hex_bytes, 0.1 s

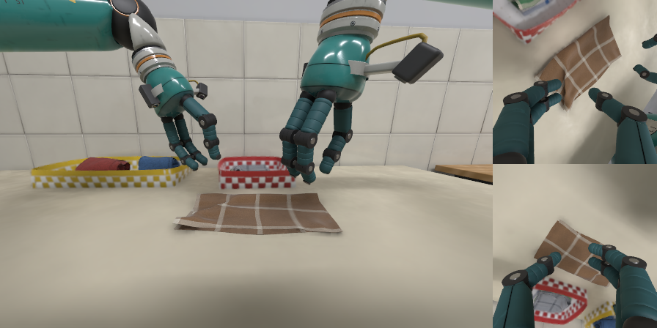R 97 51 226, -9 99 11, -82 -1 -57, 39, tips 0 -29 145, 12 28 147, -12 28 147. L -75 47 290, 45 89 -5, 67 -38 -64, 39, tips 0 29 146, 12 -28 147, -12 -28 147. Base. Head -3 12. Camera 932, 0 21 98, 100 0 0

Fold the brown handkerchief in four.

7EB81F80480E80285FAB98008008008008008008008008008378038198427D4792AAE8008008008007F4800800800800800800800800800
